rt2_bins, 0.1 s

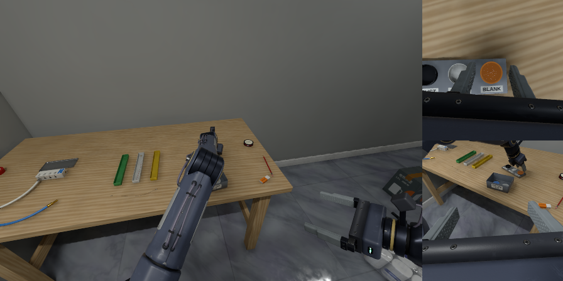R 408 -107 275, 31 87 -37, 95 -32 5, 110. L 765 343 54, 57 12 -81, 20 -98 0, 53. Camera 53 36 682, 75 34 -57, 42 -91 0

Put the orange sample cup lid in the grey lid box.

0 128 128 128 128 128 128 0 129 128 123 128 128 128 133
